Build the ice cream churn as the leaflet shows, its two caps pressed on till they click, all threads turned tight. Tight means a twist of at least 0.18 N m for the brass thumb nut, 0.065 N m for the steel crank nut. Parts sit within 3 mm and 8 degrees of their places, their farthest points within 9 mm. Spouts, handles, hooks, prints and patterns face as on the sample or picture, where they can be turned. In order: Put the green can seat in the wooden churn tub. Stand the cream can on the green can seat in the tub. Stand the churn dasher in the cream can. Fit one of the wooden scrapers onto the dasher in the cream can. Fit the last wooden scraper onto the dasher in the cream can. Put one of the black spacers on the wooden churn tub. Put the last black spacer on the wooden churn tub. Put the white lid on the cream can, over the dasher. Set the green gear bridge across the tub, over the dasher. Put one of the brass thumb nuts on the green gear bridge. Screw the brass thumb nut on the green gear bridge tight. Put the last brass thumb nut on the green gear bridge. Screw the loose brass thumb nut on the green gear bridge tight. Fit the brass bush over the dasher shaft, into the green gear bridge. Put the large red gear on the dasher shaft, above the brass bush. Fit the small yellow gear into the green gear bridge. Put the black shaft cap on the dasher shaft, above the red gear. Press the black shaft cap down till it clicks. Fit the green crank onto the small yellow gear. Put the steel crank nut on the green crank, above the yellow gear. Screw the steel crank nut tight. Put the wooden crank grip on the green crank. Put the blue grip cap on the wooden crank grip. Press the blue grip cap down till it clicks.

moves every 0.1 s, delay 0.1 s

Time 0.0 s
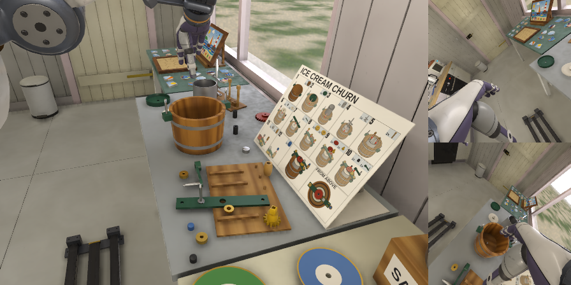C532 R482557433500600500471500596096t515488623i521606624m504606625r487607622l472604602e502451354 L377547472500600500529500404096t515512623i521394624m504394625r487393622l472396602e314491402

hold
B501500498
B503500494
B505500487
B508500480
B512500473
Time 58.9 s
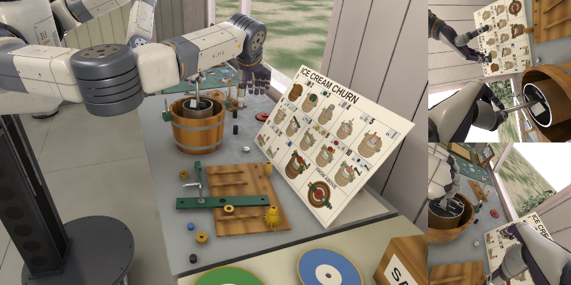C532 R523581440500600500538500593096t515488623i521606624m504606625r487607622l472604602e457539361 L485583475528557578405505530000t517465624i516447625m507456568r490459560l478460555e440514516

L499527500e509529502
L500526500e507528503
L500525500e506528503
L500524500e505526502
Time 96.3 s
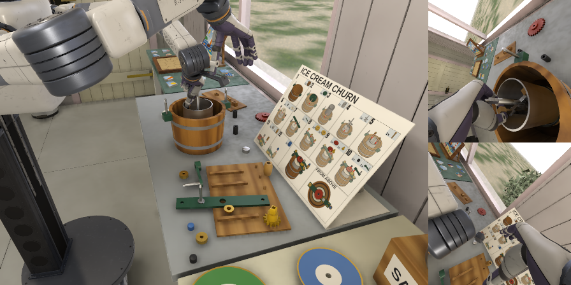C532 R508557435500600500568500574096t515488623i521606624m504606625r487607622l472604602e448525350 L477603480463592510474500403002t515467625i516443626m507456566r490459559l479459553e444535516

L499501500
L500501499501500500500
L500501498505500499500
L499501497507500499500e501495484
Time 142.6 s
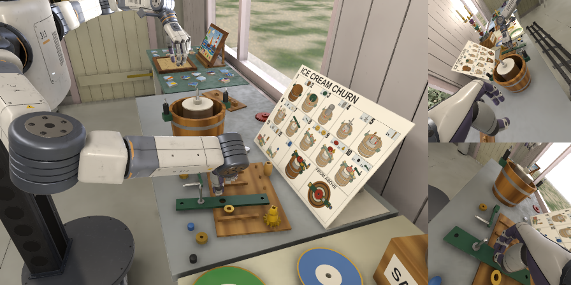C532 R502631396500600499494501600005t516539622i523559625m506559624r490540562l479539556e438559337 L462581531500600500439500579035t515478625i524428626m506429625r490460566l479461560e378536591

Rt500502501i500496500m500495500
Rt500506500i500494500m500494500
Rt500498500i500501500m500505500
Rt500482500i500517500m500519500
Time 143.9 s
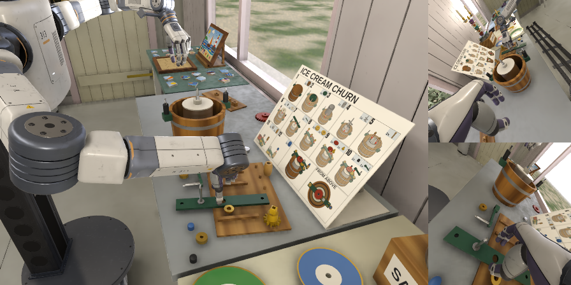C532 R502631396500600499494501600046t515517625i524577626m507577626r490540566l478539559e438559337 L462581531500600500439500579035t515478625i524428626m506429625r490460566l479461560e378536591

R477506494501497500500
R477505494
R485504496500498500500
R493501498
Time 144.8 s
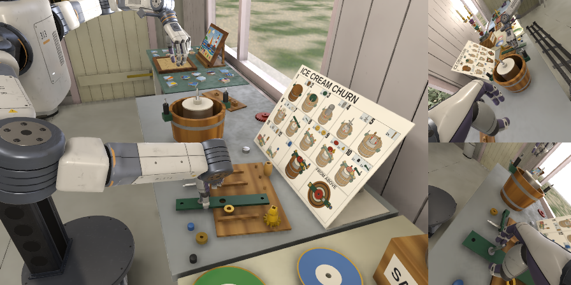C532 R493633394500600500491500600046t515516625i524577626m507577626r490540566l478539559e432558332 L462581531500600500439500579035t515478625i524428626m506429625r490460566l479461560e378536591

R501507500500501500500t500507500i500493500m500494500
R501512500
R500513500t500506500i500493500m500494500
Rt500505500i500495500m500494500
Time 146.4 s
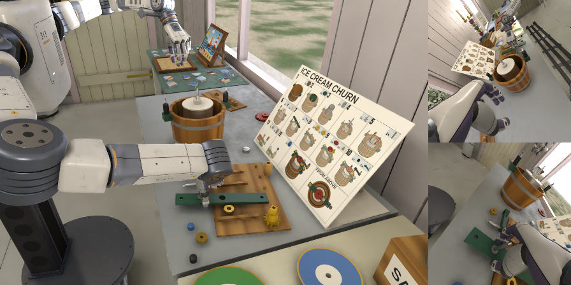C532 R493633395500600500492500600032t515523624i525570626m507570625r491540558l479540552e432558332 L462581531500600500439500579035t515478625i524428626m506429625r490460566l479461560e378536591

hold
R500498500
Rr500501499l500501499
R498500500501500498500
R495501500501500495500
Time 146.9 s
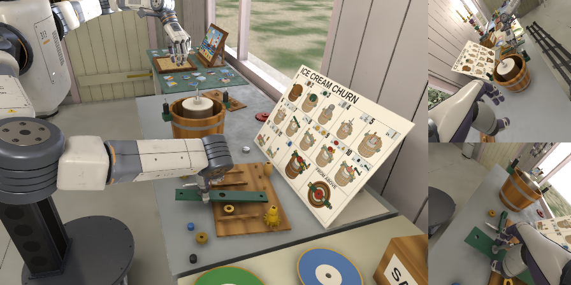C532 R493631395500600500491500600032t515523624i525569626m507570625r490542556l478542551e432558332 L462581531500600500439500579035t515478625i524428626m506429625r490460566l479461560e378536591

R490504499501500494500
R485505499e488495490
R483507498e490496492
R483506498e491496493
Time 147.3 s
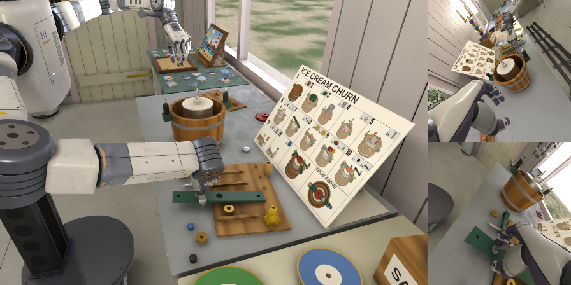C532 R489634395505600501491500600032t515523624i525569626m507570626r490542556l478542551e428557329 L462581531500600500439500579035t515478625i524428626m506429625r490460566l479461560e378536591

R484506498
R486505499
R489505499
R493506499
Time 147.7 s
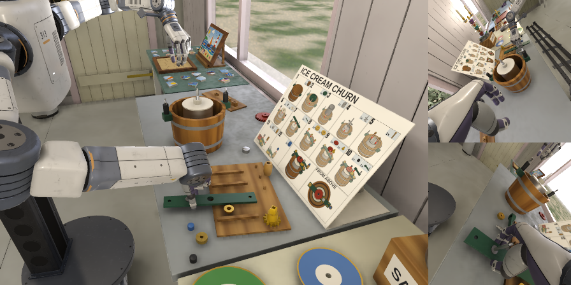C532 R483636394506600501491499600032t515523624i525569626m507570625r490542556l478542551e425557327 L462581531500600500439500579035t515478625i524428626m506429625r490460566l479461560e378536591

R496506499t503520495i498490498m499491497r500501500
Rt500502500i500499500m500499500r500501500
Rt500498500i500502500m500502500r500499500
R500500500t500496500i500504500m500504500r500499500
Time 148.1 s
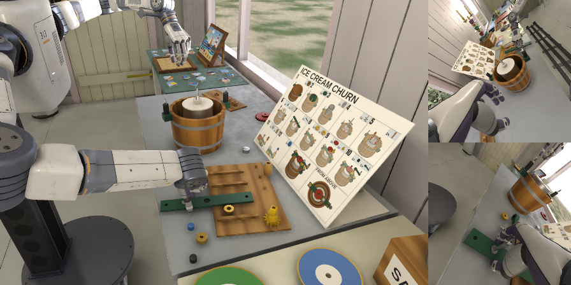C532 R482638394506600501491499600033t515522625i524570626m506571626r490542556l478542551e425557327 L462581531500600500439500579035t515478625i524428626m506429625r490460566l479461560e378536591

Rt500492499i500508499m500508499r500499502l500499501
Rt501494500m500506500r500500504l500498504
Rt501497500i499503500m500502500r500499504l501497504
Rt500501500r500499506l501499505
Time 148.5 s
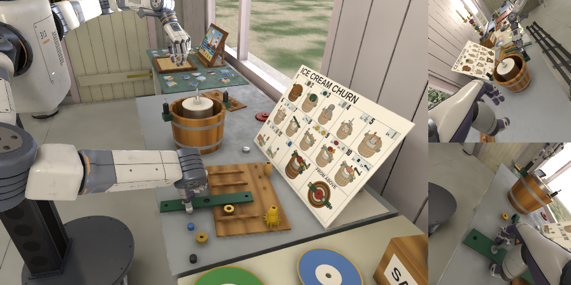C532 R482638394506600501491499600049t515515624i525578625m507578625r490541559l478540553e425557327 L462581531500600500439500579035t515478625i524428626m506429625r490460566l479461560e378536591

R501498500
R504495501t500501500i500499500r500500504l500500503
R509492501
R515492502r500500502l500500502
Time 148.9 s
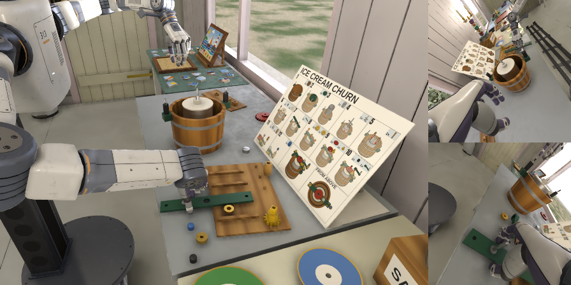C532 R483637394506600501491499600047t515516624i524578626m507577625r490540564l479539558e425557327 L462581531500600500439500579035t515478625i524428626m506429625r490460566l479461560e378536591

R520493502
R522496503
R519498502
R511499501
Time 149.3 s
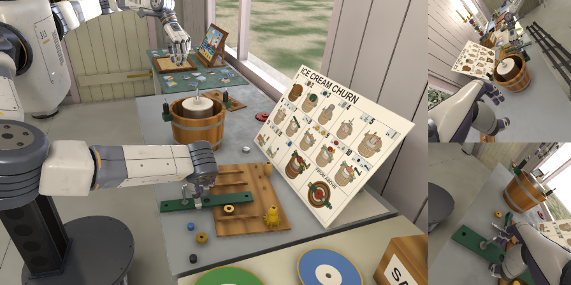C532 R490635395506600501491499600047t515516624i524577626m507577625r490540566l478539559e430558330 L462581531500600500439500579035t515478625i524428626m506429625r490460566l479461560e378536591

hold
R500500500
hold
hold
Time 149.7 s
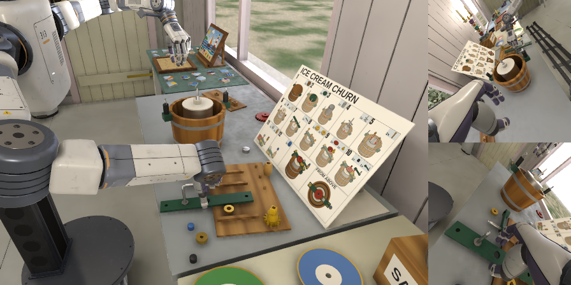C532 R492634395506600501491499600046t515516624i524577626m507577625r490540566l478539559e430559331 L462581531500600500439500579035t515478625i524428626m506429625r490460566l479461560e378536591

R500502500500499500500
R500504499500498500500t500505500i500495500m500495500
R500508499
R500511500499498500500t500505500i500495500m500495500
R500509501t500504500i500495500m500495500
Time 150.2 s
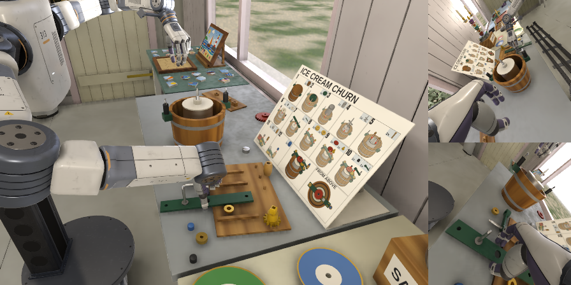C532 R492636395506600501490499599039t515519624i524573626m507574625r490540566l478539559e431559331 L462581531500600500439500579035t515478625i524428626m506429625r490460566l479461560e378536591

R500505500t500504500i500494500m500495500
Rt500503499i500498499m500498499
Rt501515497i499494499m499494498r500500498l501500498
Rt502525493i498489497m499490496r500500497
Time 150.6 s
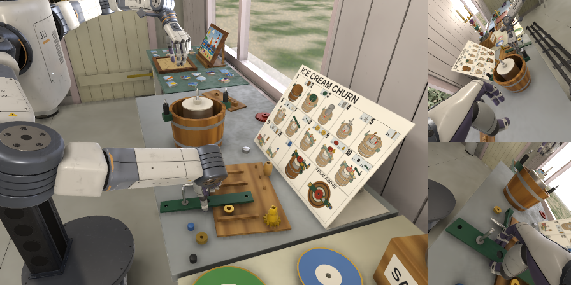C532 R492638395506600500489500599034t515521624i524570625m506570625r490540566l479539559e431560332 L462581531500600500439500579035t515478625i524428626m506429625r490460566l479461560e378536591

R500499500t503529491i498487496m499487495l501500497
R500496501i499486496r500500497
R500490501t503528491i499485496m500486495r500500497l500500498
R500483502r500500497l500500498
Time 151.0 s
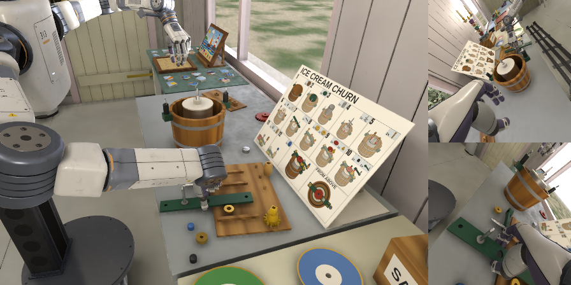C532 R492637395505600500488500599032t515523624i524570625m506570625r490540562l479539556e431560332 L462582531500600500439500579035t515478625i524428626m506429625r490460566l479461560e378536591

R500480502r500500497l500501498
R499485502
R500492501t502528491r500501497l500501498
hold
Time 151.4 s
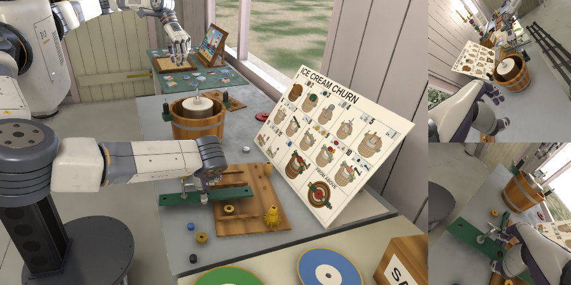C532 R492632396506600500489500599032t515523624i524570625m507570625r490540559l479540554e431558331 L462581531500600500439500579035t515478625i524428626m506429625r490460566l479461560e378536591

hold
R500489501501505500500r499501499l500501498e497493496
R500479502501510500500e494488493
R500466503500520500500e487481487
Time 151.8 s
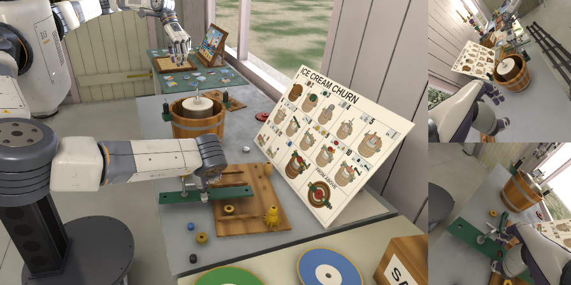C532 R492629396505600501494500600032t515523624i524570625m507570625r490541557l478542551e430556330 L462582531500600500439500579035t515478625i524428626m506429625r490460566l479461560e378536591

R499459505500527500500t503528491r500501499
R498452509500534500500
R498451515500536500500
R498452521500537501500
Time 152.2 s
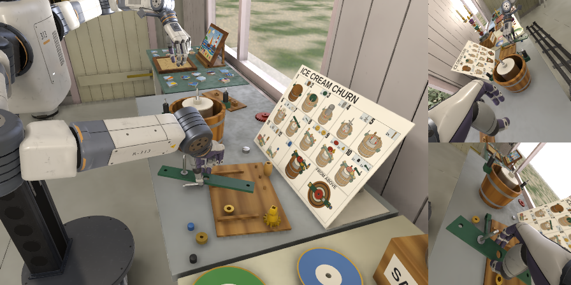C532 R492613399505600498533500594032t515523624i524570625m507570625r490542556l478542551e423549324 L462581531500600500439500579035t515478625i524428626m506429625r490460566l479461560e378536591

R498456526500537501500
R497460530501536501500
R497463534501536500500
R497466538501537500500
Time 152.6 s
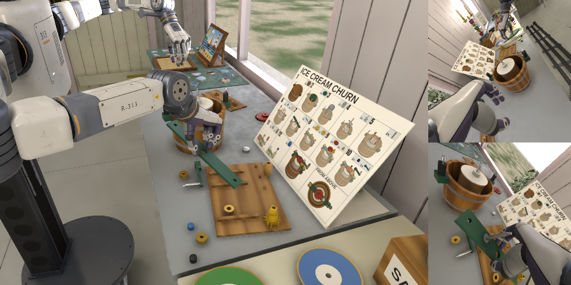C532 R491598409503600496572501569031t515524624i524570625m507568625r490542556l478542551e426546326 L462581531500600500439500579035t515478625i524428626m506429625r490460566l479461560e378536591

R497469542500538500500e543492533
R498473546500539500500e551490543
R498477548500539500500e555489555
R497481549501539500500e554490565
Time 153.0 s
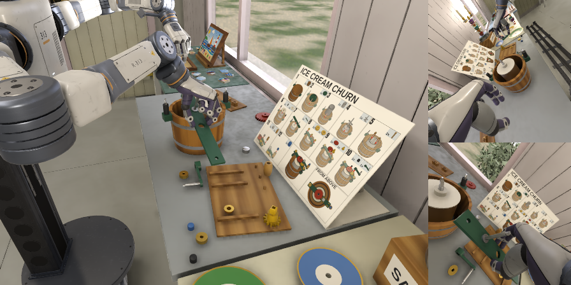C532 R490589423501600496594500533031t515524624i524570625m507568625r490542556l478542551e438543335 L462581531500600500439500579035t515478625i524428626m506429625r490460566l479461560e378536591

R496483550501538500500e550490573
R495485550500538501500e544490579
R495486551500538501500e536481584
R495487551500538501500e525468583
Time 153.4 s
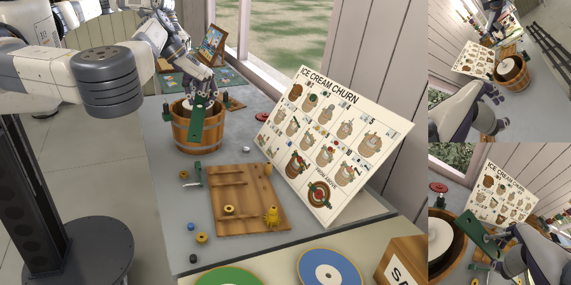C532 R488583444499600497598501478031t515524624i524570625m507568625r490542556l478542551e460538368 L462581531500600500439500579035t515478625i524428626m506429625r490460566l479461560e378536591

R495487550500538500500e514458582
R495487550500538500500t504528491i497484495m499489496r500501500e504457582
R496486550500538500500e495458581
R496489547500536500500e488465576
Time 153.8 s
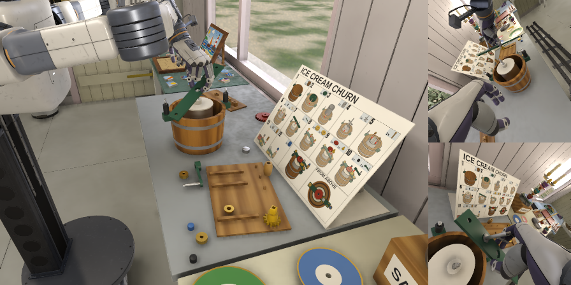C532 R487579461497600498579501439031t515524624i524570625m506568625r490543556l478542551e464527392 L462581531500600500439500579035t515478625i524428626m506429625r490460566l479461560e378536591

R496492545501534500500e484475571
R497500534501527499500e489497553
R499507521501519499500e497516532
R500510508500510500500
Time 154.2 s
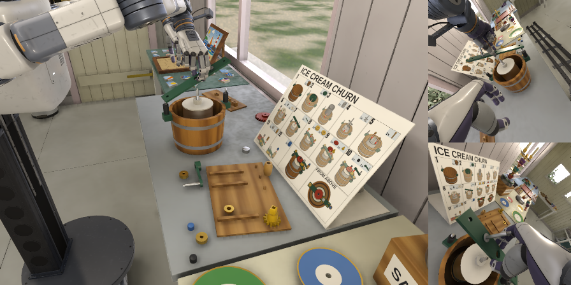C532 R486578478497600499546501411031t515524624i523570625m506568625r490543556l478542551e459520420 L462582531500600500439500579035t515478625i524428626m506429625r490460566l479461560e378536591

R500505502
hold
hold
hold
